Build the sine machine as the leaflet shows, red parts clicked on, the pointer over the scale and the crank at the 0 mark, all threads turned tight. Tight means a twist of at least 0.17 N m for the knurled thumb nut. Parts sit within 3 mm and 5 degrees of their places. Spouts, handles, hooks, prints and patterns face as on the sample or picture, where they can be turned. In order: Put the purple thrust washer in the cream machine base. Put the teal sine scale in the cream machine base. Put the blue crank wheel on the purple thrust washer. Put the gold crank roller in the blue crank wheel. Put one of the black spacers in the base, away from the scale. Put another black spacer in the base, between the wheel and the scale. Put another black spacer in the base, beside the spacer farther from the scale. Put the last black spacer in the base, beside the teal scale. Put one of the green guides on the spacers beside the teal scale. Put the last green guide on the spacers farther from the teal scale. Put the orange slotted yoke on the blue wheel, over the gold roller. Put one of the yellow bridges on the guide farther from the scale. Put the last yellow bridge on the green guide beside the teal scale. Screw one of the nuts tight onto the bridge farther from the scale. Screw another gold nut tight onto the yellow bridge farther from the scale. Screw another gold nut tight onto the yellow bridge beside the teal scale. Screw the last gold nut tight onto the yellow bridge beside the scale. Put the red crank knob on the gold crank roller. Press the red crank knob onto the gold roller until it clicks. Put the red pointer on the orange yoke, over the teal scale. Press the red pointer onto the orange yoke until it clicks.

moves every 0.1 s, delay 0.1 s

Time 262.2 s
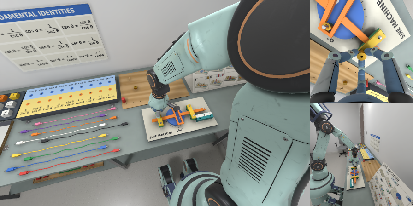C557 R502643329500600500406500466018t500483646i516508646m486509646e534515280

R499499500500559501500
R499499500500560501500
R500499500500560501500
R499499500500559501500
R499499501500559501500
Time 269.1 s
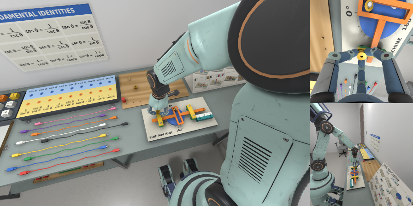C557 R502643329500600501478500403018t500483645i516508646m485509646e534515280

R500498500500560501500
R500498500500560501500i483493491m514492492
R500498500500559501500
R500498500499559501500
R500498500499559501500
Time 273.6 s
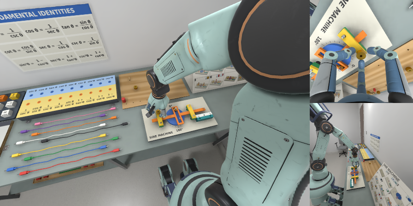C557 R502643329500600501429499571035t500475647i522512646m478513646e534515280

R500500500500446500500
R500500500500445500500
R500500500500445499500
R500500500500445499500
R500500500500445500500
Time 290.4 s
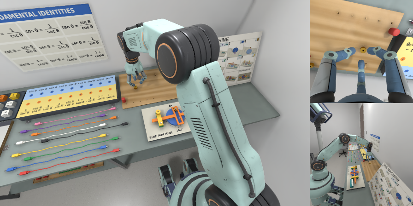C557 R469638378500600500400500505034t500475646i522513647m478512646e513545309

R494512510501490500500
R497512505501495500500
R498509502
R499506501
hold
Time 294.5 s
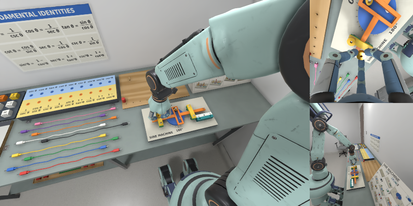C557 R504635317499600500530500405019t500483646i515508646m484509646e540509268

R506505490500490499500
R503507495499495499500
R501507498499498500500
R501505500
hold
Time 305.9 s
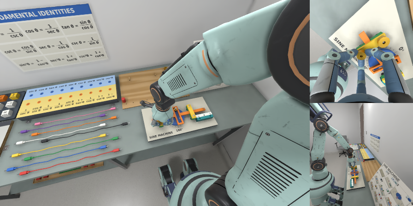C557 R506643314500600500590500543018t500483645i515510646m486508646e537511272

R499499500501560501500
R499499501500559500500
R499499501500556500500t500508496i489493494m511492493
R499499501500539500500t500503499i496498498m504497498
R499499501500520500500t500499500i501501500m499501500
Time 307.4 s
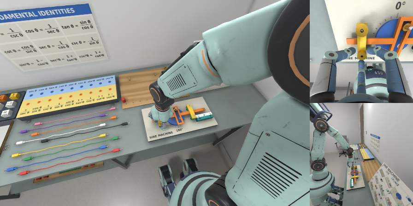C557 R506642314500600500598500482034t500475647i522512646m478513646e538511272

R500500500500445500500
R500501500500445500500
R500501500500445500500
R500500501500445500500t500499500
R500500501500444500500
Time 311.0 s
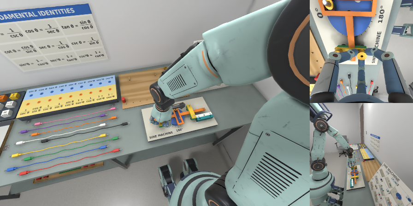C557 R506643315500600501464501407019t500483646i517509646m486508646e538511272

R499499500500559500500
R499499499500559500500
R499499500500559501500
R499499500500560501500
R499499500500559501500m513495493
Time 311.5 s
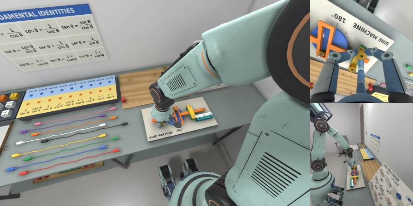C557 R506643315500600500400500491018t500483646i516508645m486507645e537511272

R499499500500560501500
R498499500500559501500
R498499500500559500500
R498499500500559500500
R498499501500560501500i486492493m514494493
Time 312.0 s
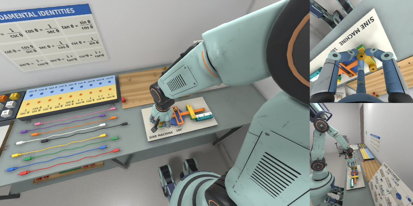C557 R506643315500600500447500585018t500483646i515508645m485507645e537511272

R498499501500559501500
R498499501500559501500
R499499501501559501500
R499499501501560500500
R499499501500560500500
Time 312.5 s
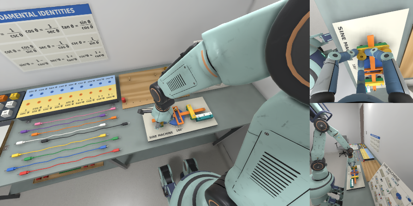C557 R506643314500600500562500578018t500483646i515509646m485508646e537511272

R499499502500559501500
R499499501500558501500
R499498501500559500500
R500499501500559500500
R500499501501555500500t500509496i489493494m511494494
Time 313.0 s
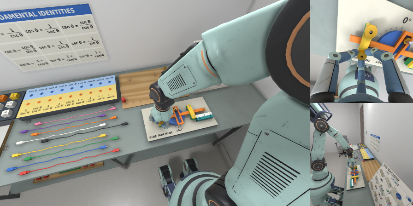C557 R506643314500600500598500479018t500484646i515509646m485508646e537511272

R500498501501540500500t500503499i496497498m504498498
R500499500500521500500t500499500i501500500m499500500
R500499500500508500500t500497500i503501500m497501500
R500499500500502500500t500495500i504503500m496502500
Rt500493500i505503500m494503500
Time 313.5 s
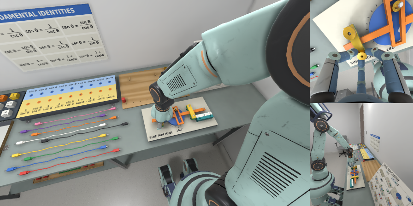C557 R506643315500600500575500434022t500482646i517510647m483510646e537511272

hold
R500500500500496500500i502501500m497502500
R500500500500477500500
R500500500500457500500
R500500500500447500500
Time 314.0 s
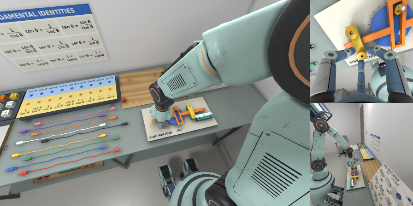C557 R506642315500600500589500454034t500475646i522512646m478512646e538511272

R500500500500445500500
R500501500500445500500
R500501500500445499500
R500500500500445499500
R500500500500444500500
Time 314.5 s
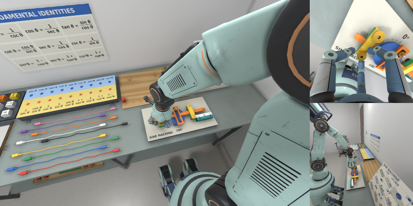C557 R506643315500600500585499553034t500475646i522512646m478513646e537511272

R501500500500445500500
R501500500500446500500
R500500500500445500500
R500500500500445500500
R500500500500444499500
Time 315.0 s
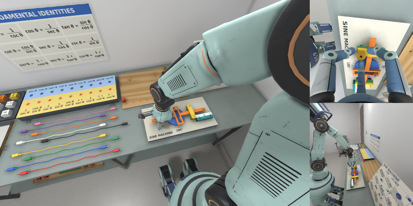C557 R506643315500600500498500600034t500475646i522512646m478513646e538511272

R500500500500444499500
R499500500500445500500
R500500500500446500500
R500500500500445500500
R500500500500445499500
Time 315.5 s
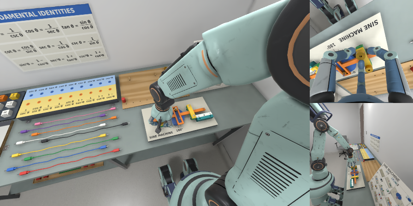C557 R506643315500600500418500558034t500475646i522512646m478513646e538511272

R500500500500445499500
R500500500500445500500
R500500500500444500500
R500500500500445500500
R500500500500445500500
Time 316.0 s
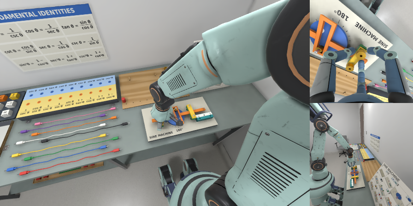C557 R506643315500600500409500458034t500475646i522512646m478513646e537511272

R500500500501445500500
R500500500501445500500
R500500500500445499500t500505500i496498500m504498500
R500500500500446499500t500509500m508496500
R500500500500449500500t500504500i496498500m503498500
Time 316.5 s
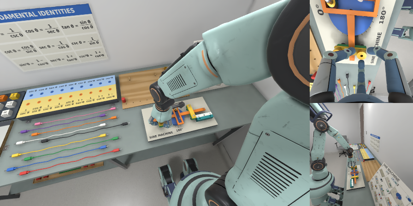C557 R506643315500600500490500400033t500475646i521512646m478512646e537511272

R500500500500466500500t500504500i496498500m504498500
R500500500500484500500t500502500i496498500m503498500
R500500500500494500500t500504499i495497498m505497498
Rt500508496i489493494m511494494
hold
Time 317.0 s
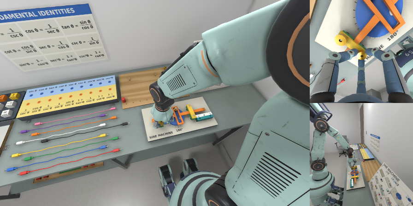C557 R506643315500600500543500410021t500482646i517510647m484509646e537511272

Rt500509496i489493494m512494494
R500499500500505500500m511494495
R500499500500525500500t500508497
R500499500500547500500
R500500500500556501500t500509496i488493494m511494494
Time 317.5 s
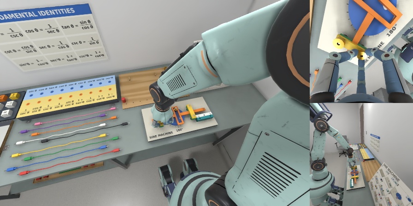C557 R506643314500600500518500402019t500483646i516509646m485509646e538511272

R500500500500558501500t500511495i486493493m513493493
R500499500500559500500t500512494i484492491m514492492
R500499500500559500500t500513494i483492491m514491492
R500499499500559500500
R500499499500560500500
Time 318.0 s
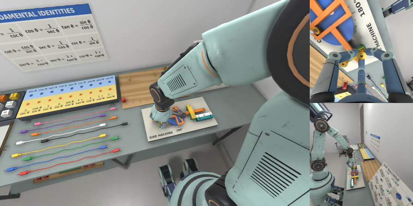C557 R506643315500600501414500449018t500483646i516508646m486508646e538511272

R500500499499559501500
R500499499500559501500
R499499499500559500500
R499499499500559501500
R499499499500560501500
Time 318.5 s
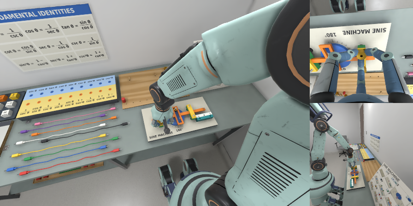C557 R506643315500600500411500545018t500483646i515509646m485507646e537511272

R499499499500559501500
R498499500500559501500
R498499500500559501500i485492492m516493491
R498499500500559501500
R498499500500559501500
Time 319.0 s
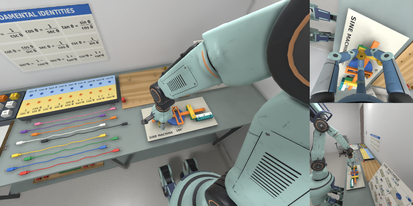C557 R506643314500600500501500600018t500483646i515509646m485508646e537511272

R498499501500560501500
R498499501500559501500
R498499501500559500500
R499499501500559500500
R499499501500559501500
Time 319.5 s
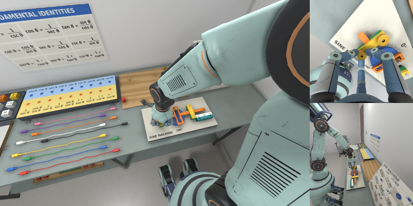C557 R506643314500600500594500533018t500484646i515510646m485509646e537511272

R499499501501559501500
R500499501501559500500
R500499501500556500500t500509496i488493494m512493494
R500499501500539500500t500503499i496498498m504498498
R500499501500520500500t500499500i501501500m499501500
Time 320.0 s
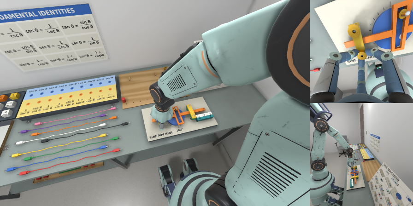C557 R506643314500600500579500439019t500484646i516510646m485509646e538511272

R500499500500508500500t500497500i503502500m497502500
Rt500495500i504502500m496502500
Rt500492500i505503500m494503500
R500500500i503502500m495502500
Rt500496500i502501500m497501500
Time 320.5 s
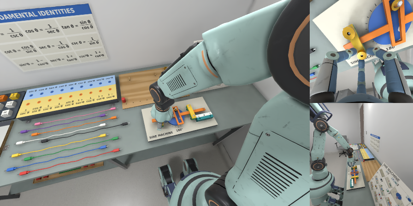C557 R506643314500600500575500434031t500477646i521512647m480512646e538511272

R500500500500496500500
R500500500500477500500
R500500500500456500500
R500500500500447500500
R500500500500445500500
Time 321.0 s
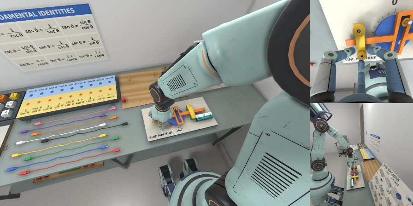C557 R506643314500600500598500482035t500475646i522513647m478512646e538511272

R500500500500445500500
R500500500500444500500
R500500500500445499500
R500500500500445499500
R500500500500445500500
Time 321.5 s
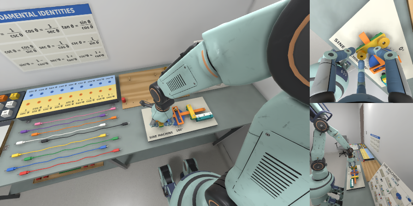C557 R506643314500600500573500569035t500475646i522513647m478512646e538511272

R500500500500445500500
R500500500500445500500
R500501500500445500500
R501500500500445500500
R501500500500445499500
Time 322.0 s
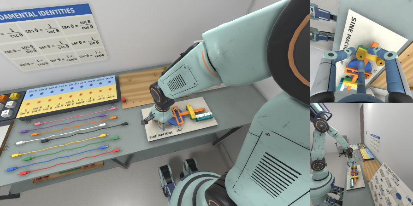C557 R506643314500600500478500597035t500475646i522513647m478512646e538511272

R500500500500445499500
R499500500500444500500
R500500500500445500500
R500500500500445500500
R500500500500445500500
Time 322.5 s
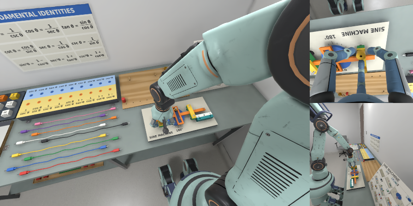C557 R506643314500600500404500529035t500475646i522513647m478512646e538511272

R500500501500445499500
R500500500501446499500
R500500500500445500500
R500500500500445500500
R500500500500445500500
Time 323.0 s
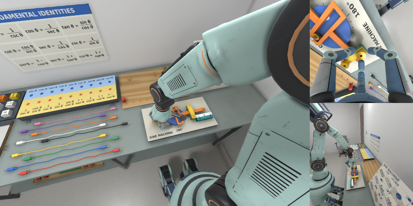C557 R506643315500600500426500432035t500475646i522513647m478512646e538511272

R500500500500445500500
R500500500501444500500t500504500i496497500m504498500
R500500500501445500500
R500500500500449499500t500504500i496497500
R500500500500466499500t500504500i495497500m504498500
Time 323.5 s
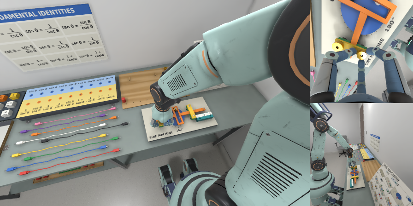C557 R506643315500600500520500402028t500478646i519511647m481511646e538511272

R500500500500484500500t500504500m504498500
R500500500500494500500t500504500i500500499
Rt500501499i495497497m502498498
Rt500504497i491494495m506496496
Rt500507496i487492493m510494494
